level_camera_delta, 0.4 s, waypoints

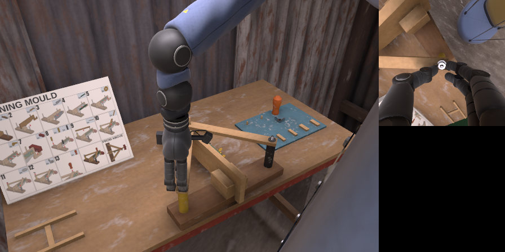R -45 618 607, -1 100 0, -9 -1 -100, 16, tips 0 -20 176, 15 19 178, -15 18 178. Base. Camera 1593, -2 59 81, 100 3 0

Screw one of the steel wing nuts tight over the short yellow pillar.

R502500506499592500501t500500500i500500500m500500500 B500500500
